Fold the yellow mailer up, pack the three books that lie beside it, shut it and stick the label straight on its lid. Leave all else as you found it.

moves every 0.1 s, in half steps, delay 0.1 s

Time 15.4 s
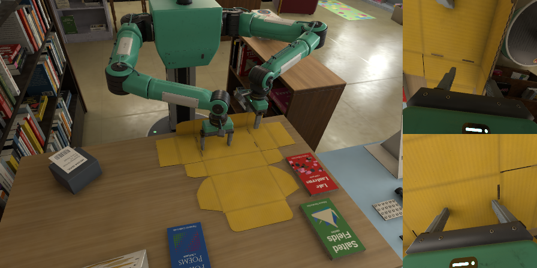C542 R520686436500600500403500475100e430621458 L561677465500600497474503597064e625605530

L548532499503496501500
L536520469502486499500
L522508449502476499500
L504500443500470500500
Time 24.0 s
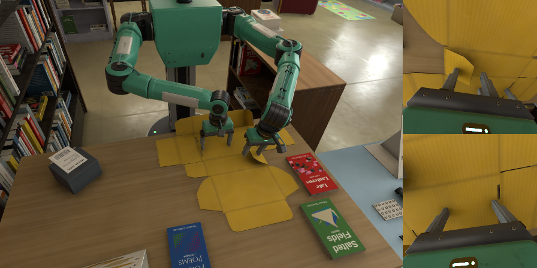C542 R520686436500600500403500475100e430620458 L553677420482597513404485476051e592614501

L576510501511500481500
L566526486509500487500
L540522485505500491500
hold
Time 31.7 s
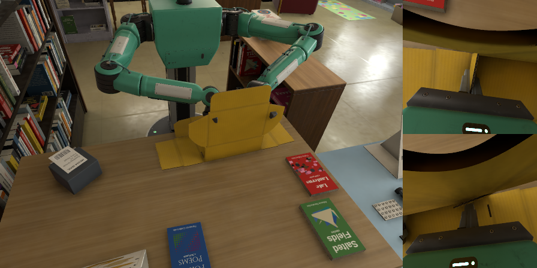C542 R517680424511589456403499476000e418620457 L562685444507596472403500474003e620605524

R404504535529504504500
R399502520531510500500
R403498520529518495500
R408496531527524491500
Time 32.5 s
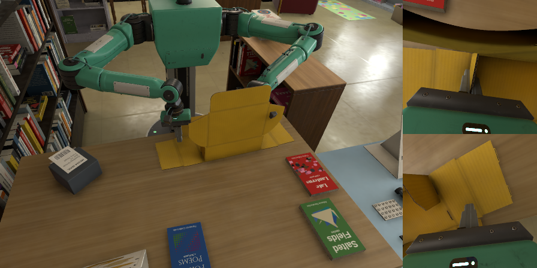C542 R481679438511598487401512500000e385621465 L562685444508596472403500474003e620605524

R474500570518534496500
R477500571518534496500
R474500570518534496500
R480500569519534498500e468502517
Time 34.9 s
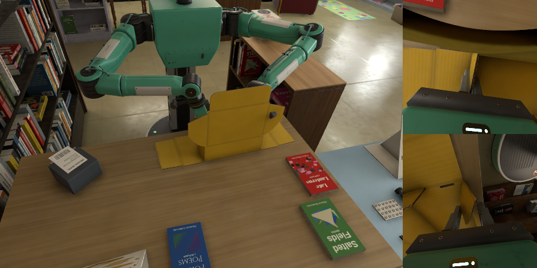C542 R509678458527596507475500597038e402628460 L562685444507596472403500475003e620605524

R501502497500500500490
R499502498500500500490
R499502498500500500490
R501502497500500500490
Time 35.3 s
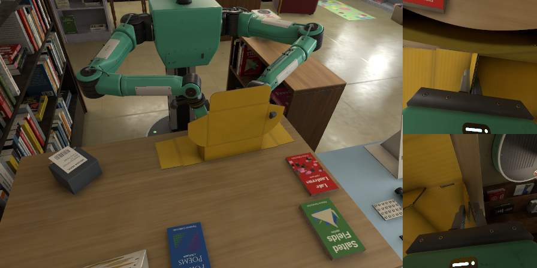C542 R509678458527596506476500597021e402628460 L562685444507596472403500475003e620605524

R501502497500500500491
R501502502503498501493
R500502504503498501494
R498502505503498501495
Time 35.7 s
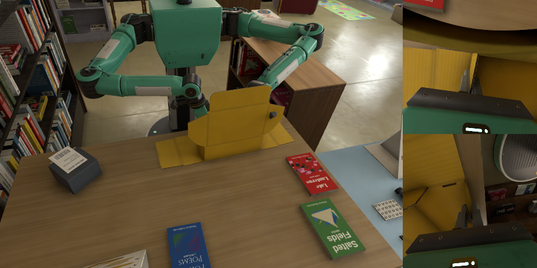C542 R509678457527596505476502597011e402628460 L562685444507596472403500475002e620605524

R498502505504498503495
R497500504505498502495
hold
hold
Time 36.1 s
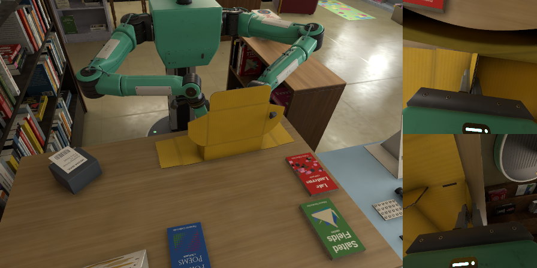C542 R509678457527596505476502597010e402628460 L562685444507596472403500475002e620605524

R497500508503494501520 L502546499
R500500509501490502540 L502544499
R501492493493494508539
R501486475485500514540
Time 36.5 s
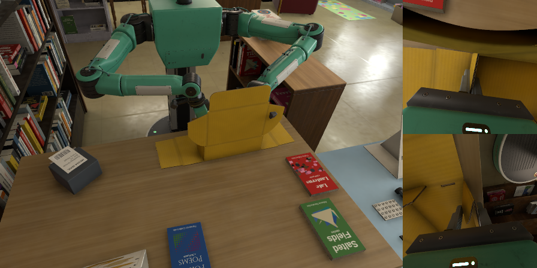C542 R509678458526596505472502596056e403626460 L562685444507596472403500475002e620605524

R499478465477504516530
R493472461472504516527
R488466461472502516500
R483466464475502512500
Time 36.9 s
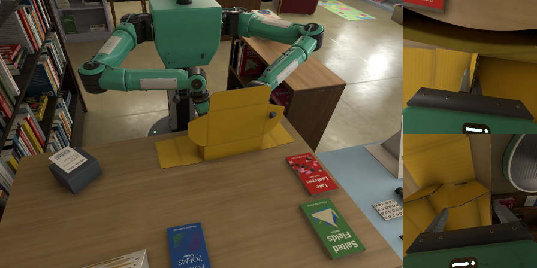C542 R508672451514598487473517595110e408618458 L562685444507596472403500475002e620605524

R471478467483502510500
R463490469494500510500
R474504473501500506500
R490514478506500504500
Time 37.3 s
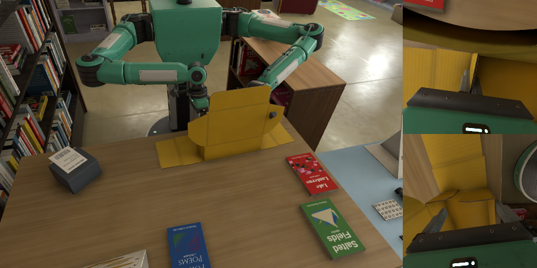C542 R503668445508597477473524593110e406614459 L562685444507596472403500475002e620605524

R498520487
R501520493
R501520497
R502518499
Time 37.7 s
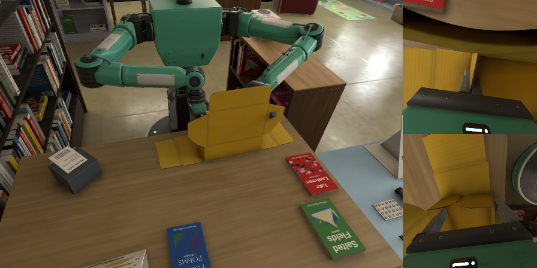C542 R501671442506598480472521594110e405616459 L562685444507596472403500475002e620605524

hold
hold
hold
R502518499 L503524501
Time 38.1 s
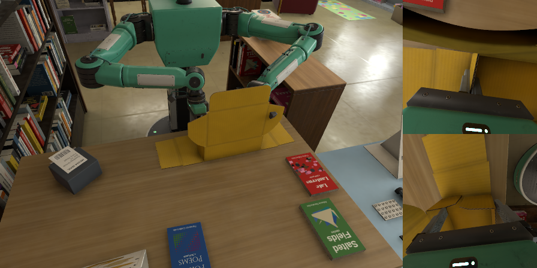C542 R501672442506597478472523593110e405616459 L562685444507596472403500475002e619605524

R502522499 L503508501503500501516e500498500
R500522500 L502502499e501492502
R497522499 L501500502501500502522
L498494510492496497500
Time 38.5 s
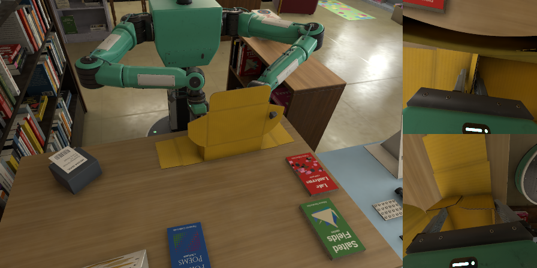C542 R501672442507597476473524593110e405616459 L562684444507596473403500475029e619604524

L498488519481492493497
L493490528475496494500
L492498528477498493491
L494516516485500496500
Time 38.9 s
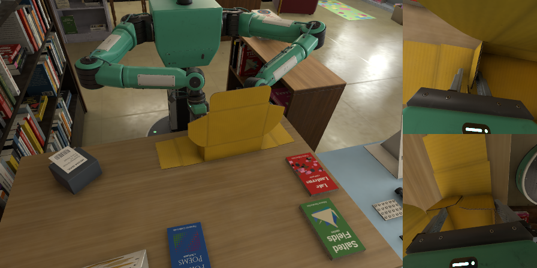C542 R501672442507597476473525593110e405616459 L562683448511592462404500472030e622603527

L497530499495500498497
L503532492
R499518503 L504528489
R497506504 L503524492
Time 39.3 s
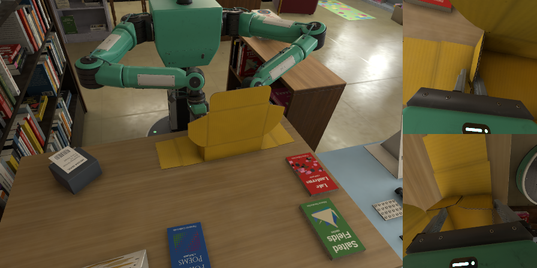C542 R501672442507597476473525593110e405616459 L561684448512590457404499471018e623605528

R498494505 L503524492
R498492505
hold
hold
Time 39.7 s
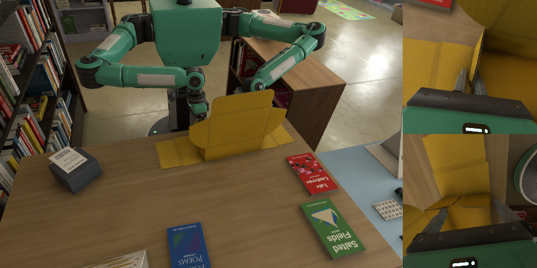C542 R501671443506597479472522593110e405616459 L562684448512590458404499472018e623605528

hold
hold
L503524496497500499482
hold
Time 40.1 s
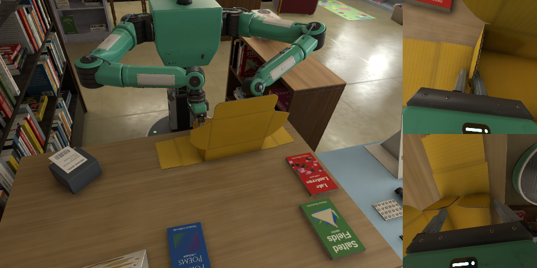C542 R501671443506598479472522594110e405615459 L562684448512590457404499472009e623605528

hold
hold
R495494503500498500500
R484480508498492501500
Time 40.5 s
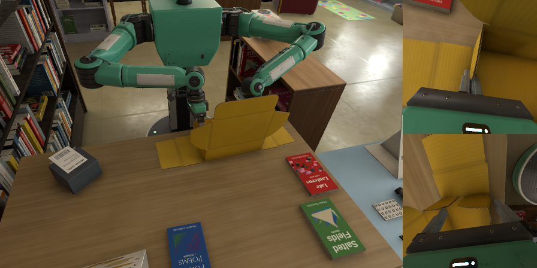C542 R500670443506598479472522593110e404615459 L561684448513590458404500472003e622605527

R467476509496482500500
R448490507491474500500e432490515
R440506504488468499493e421496520
R446510504487466500500
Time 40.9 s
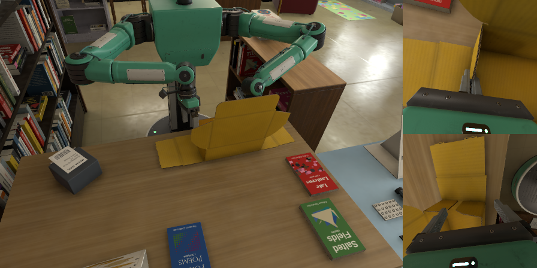C542 R492668444510596475458527587110e396613461 L561684448512590457404499472003e623605528

R461510506487466502479 L505524497
R476510509487468504500
R485512510485468505484
R487512511485468505500
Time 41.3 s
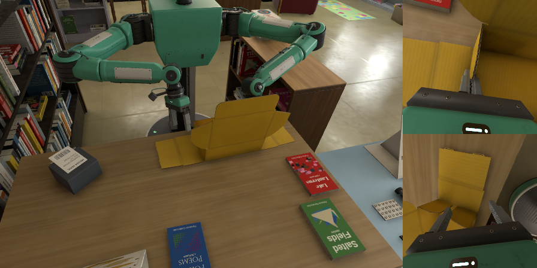C542 R484670446515594469438534571077e384614465 L561684448512590457404499472003e623605528

R487510511485468505484
R487510511484466503500
R487512511485466505484
R487510511487468504500
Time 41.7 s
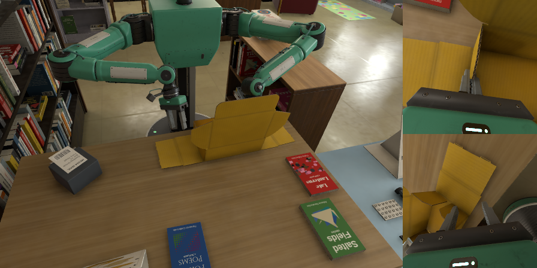C542 R481672448521590462421539548045e378615468 L561684448512590457404499472003e623605527

R490508511485470505492
R496508511482470509500
R501506511481470511492
R502506508481472511500e500492500
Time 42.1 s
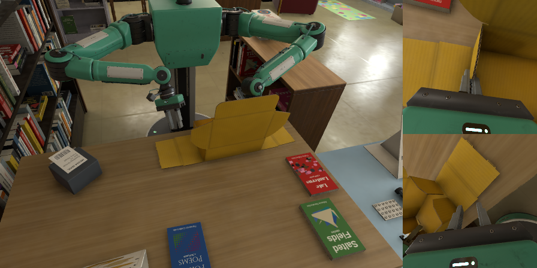C542 R479674451526586457411538524024e374615470 L561684448512590457404499472003e623605527

R502504508481472511492
R503504510479472512500
R502506513478472510494
R503506510480472510500
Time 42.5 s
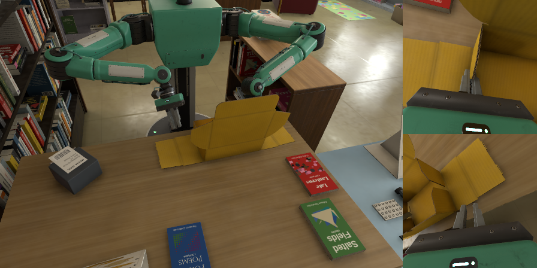C542 R479675453529581449405531495009e373614470 L561684448512590457404499471003e623605527

R503506510481472511491
R502504508481472511500
R502504508485478510500
hold
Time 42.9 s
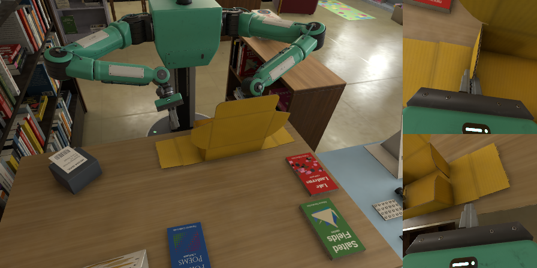C542 R480676455533577445406522475000e372614471 L561684448512589457404499471003e623605527

hold
R501500502500500500500
hold
hold
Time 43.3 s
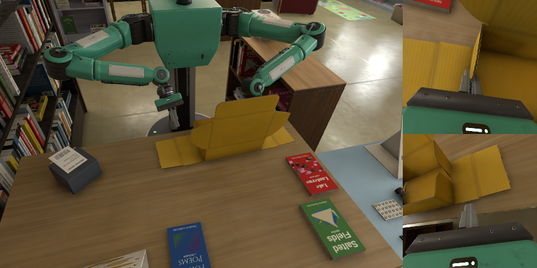C542 R480676455533576444406521472000e372614471 L561684447512589457404499472003e623605528

R502500499
hold
R505502497
hold
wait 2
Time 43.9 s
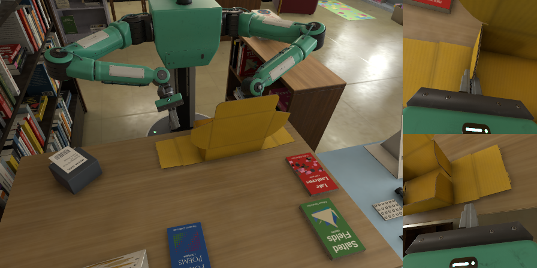C542 R480677455533576444406521472000e373615471 L561684447512589457404499472003e623605528

R500504500499500498500 L504512500e496498495
R498510501498500496500 L504504500e500494500
R496512502496500495500 L504502500496500506500
R497510504496500495500 L504500500494500516500
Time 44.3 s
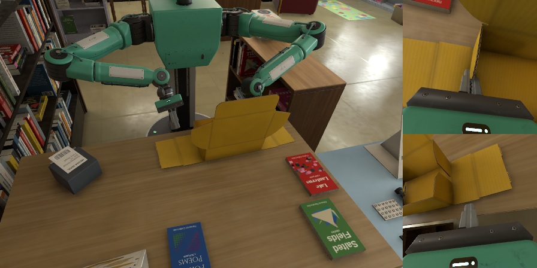C542 R480678455534575444407522472000e372616471 L561684447512589457404499472003e622604527

R496512506496500495500 L503502501492500520500
R495512504 L503502501492500520500
L501502502494500512500
R501502497499500498500
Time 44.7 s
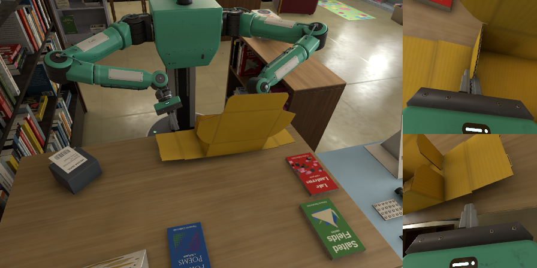C542 R479681455537573442407524471000e370619472 L562684447501589453405486471003e627607533

R507502479
R512502461e510492493
R516502450e515490490
R517500452e515492490
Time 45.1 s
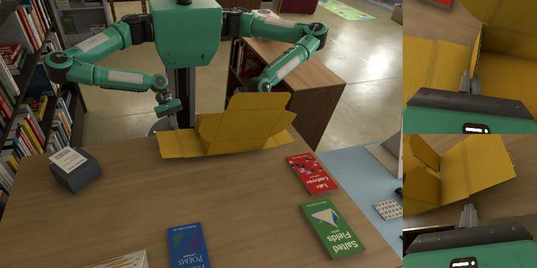C542 R480681450537572442407524471000e371618472 L562684447500588453405485472002e627607534

R513492472501500497500 L500502500501500493500
R506484490500500496500 L498502501504502485500
R504480498501500493500 L496502500505504482500
R506478499503500492500 L496504502506502480500
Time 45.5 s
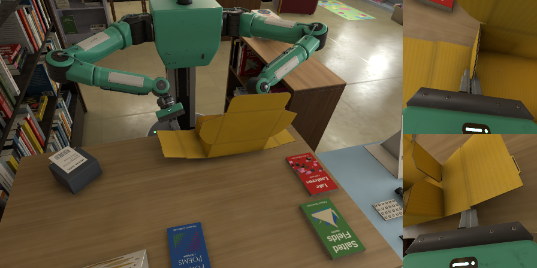C542 R483680443539572442408526471000e372617471 L562684447506589455405491471003e625606531

R510476502505500487500 L499514503505502482500
R515476504506500480500 L501524502504502485500
R518476505507500477500 L504526503503502488500
R517476503507500479500 L504526503503502488500e483498479
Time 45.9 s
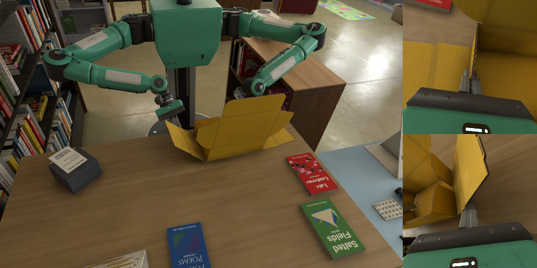C542 R486675444547569445412538473000e369617473 L561684447512589457404499471003e622605527

R519480502507500479500 Le484502481
R521486503511498477500
R521486503511496477500 L504526503500502496500
R520486499511496477532
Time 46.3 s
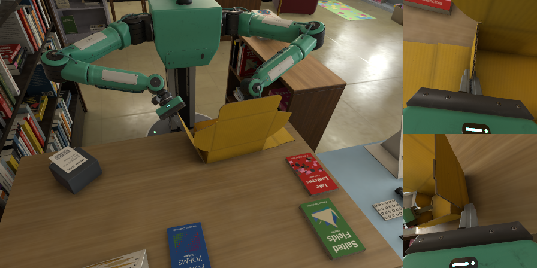C542 R489672444557565449418552475000e367619475 L561684447515589458404502471003e621604526

R510482489516492477500
R498476472521488479540
R496480455520486486526e490448503
R504488445517486494519
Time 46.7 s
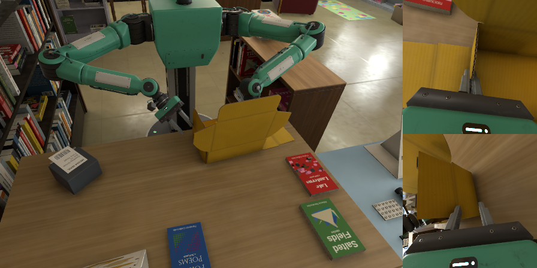C542 R490668440571559462431569478056e363615477 L561684447515589458405502470003e621603526

R518494440511492499500
R529494446505496502503
R540496463
R547494477500500504500
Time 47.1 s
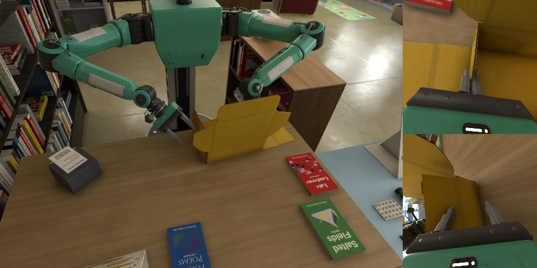C542 R493667430574561470433571479070e368608474 L561684447515589458405502470003e621603526

R550496494496502511500
R551496504494502516500e559482471
R550500512492500526500
R545506514490500534496
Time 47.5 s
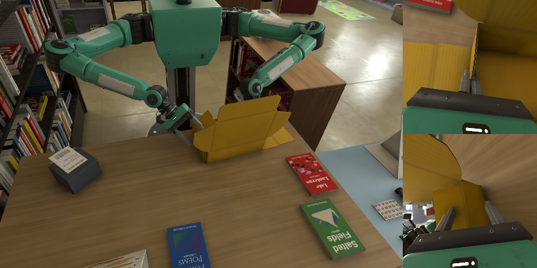C542 R502666427569565469428566478069e379605468 L561684447515589458405502470003e621604526

R530514512489500537500
R514522506487500537491
R504526503487502537500
R500528500489502537493
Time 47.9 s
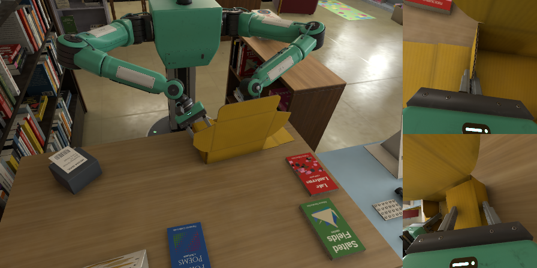C542 R509668429551578464414544473059e393598463 L561684447515589458405502470003e621604526

R498530501490500538500
R496534500490500538491e567474492
R492536497491500531500
R493542499493500523490
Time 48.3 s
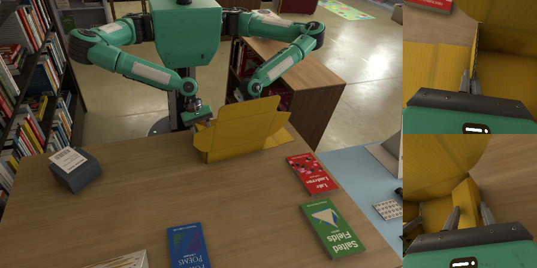C542 R508672428529585456406517471044e406592461 L561684447516589457405503470003e621604526

R490544498496502520492
R493550499498500519500
R493546499500500513500
R490528498499502507462
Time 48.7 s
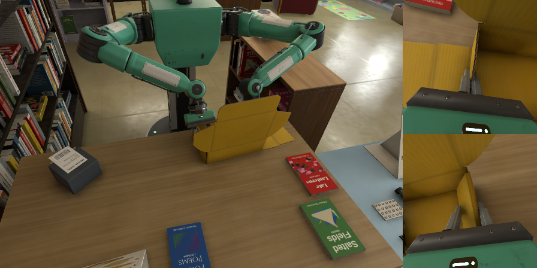C542 R508677428518586452405503470038e414592460 L561684447516589458405502470003e621604525

R485520496500502504500
R483514497
R486512498
R490508498
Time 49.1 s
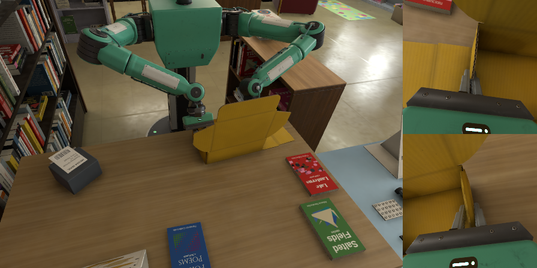C542 R505679427517586452405501469017e413592460 L561684447516589458405503470003e621604526

R491506500
R490506498
hold
hold
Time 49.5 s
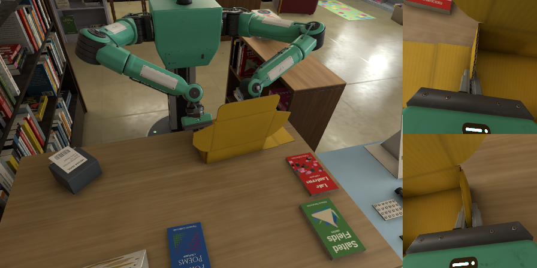C542 R505679427517586453405501468010e412592460 L561684447515589458405502470003e621604526

hold
hold
hold
hold
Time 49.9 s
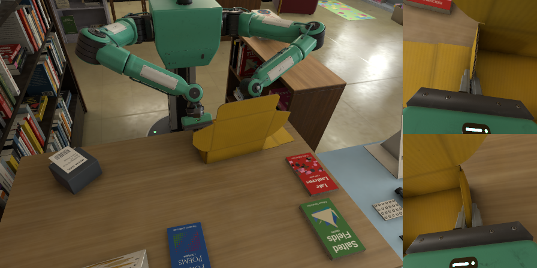C542 R505679427517587453405501468010e412592460 L561684447515589458405502470003e621604526

R493514499499506503508 L505526502500502496508
R495522498 L505524502
R495532498 L504514500
R496538500501504502500 L504504500500502496523
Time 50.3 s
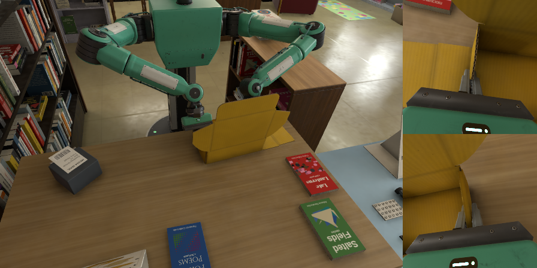C542 R504680427516586452405501469010e412593460 L561684447515589458404503471003e621604525

R496540500501504502508
R497546499 L500496500
R497552499 L501458502500500500500
R499556498 L501416506501500502500e510456522
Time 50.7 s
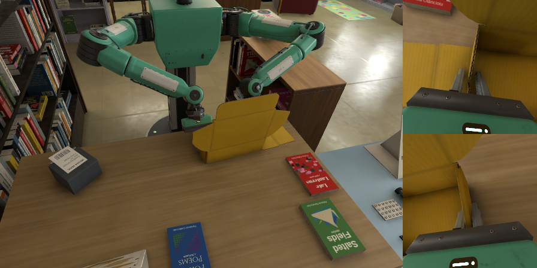C542 R504682428515588455405501470010e413594460 L561683448516589458404504471026e621602526

R498556496 L500400522506500508500e516450534
L506414539506498513497e525462548
L529454559491498513500
L546494573475498512497
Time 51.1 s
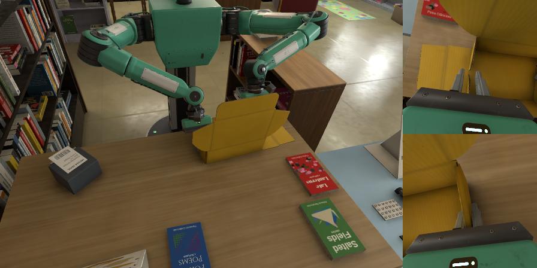C542 R504683428515589456405501470010e413594459 L562663454511591459404498470023e628595538

L537532582471498509500
L513554582473498509497
L500564582476498509500
R500550496 L500560578478496510497e528556582
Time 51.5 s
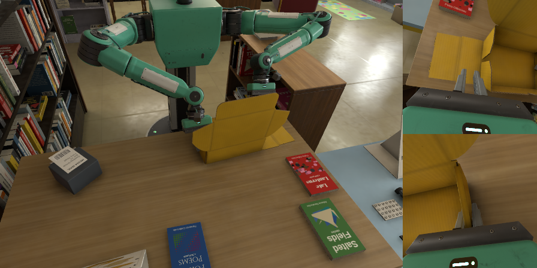C542 R504683428515589457405501470010e413594460 L568669470506582443405486471017e638603555

R502536495 L501536548486498507500e514530551
R503522496 L499512516496500502497
R503520496 L497502499500500500500
R503520496 L499500498500500500497
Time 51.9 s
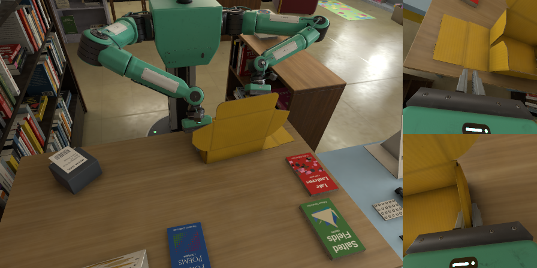C542 R504683428515589456405501470010e413594459 L569677481503576435407479471011e642611566

hold
L500498500500500500497
hold
hold
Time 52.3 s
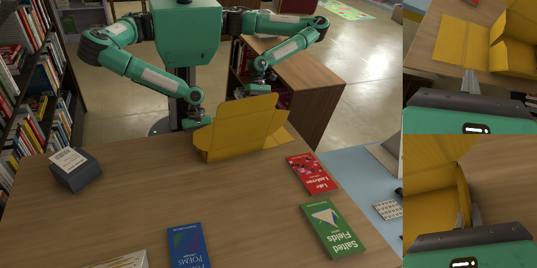C542 R505683428515588456405501470010e413594459 L569677481503576435407479471000e642611567

hold
hold
hold
hold
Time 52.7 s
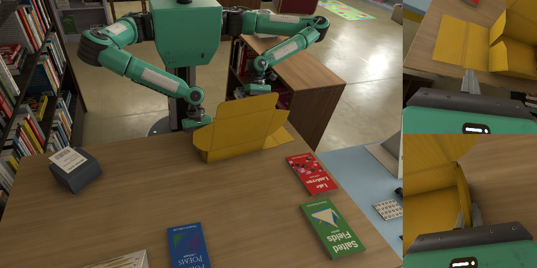C542 R505683428515588456405501470010e413594459 L569677481503576435407479471000e642611567

hold
hold
hold
hold
